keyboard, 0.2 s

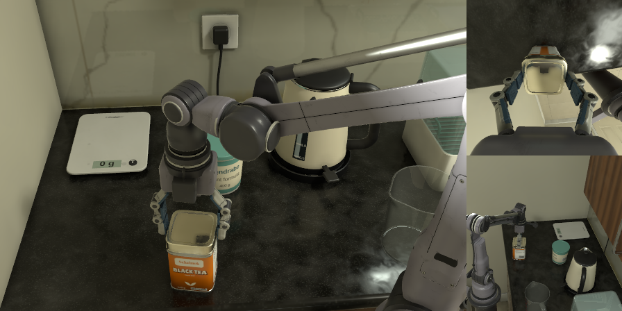R -59 597 546, 0 100 0, 99 0 -11, 81. Camera 714, 1 63 77, 100 -1 0

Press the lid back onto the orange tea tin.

> f4 x10
